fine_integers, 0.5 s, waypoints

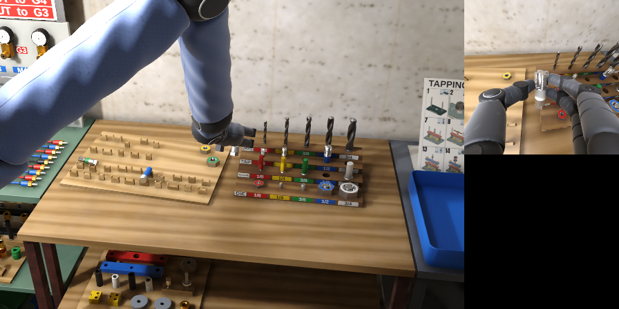R 208 -1041 165, 42 -73 -54, -86 -52 2, 19, tips 0 -23 176, 15 20 178, -15 19 177. Base. Camera -827 -118 967, 64 -56 -53, -66 -75 1
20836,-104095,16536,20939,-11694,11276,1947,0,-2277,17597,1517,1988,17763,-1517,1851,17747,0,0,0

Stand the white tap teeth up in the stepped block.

7322,-118829,17907,18186,-10065,14618,458,0,-477,16834,1517,446,17202,-1517,451,17203,-2,5,-4
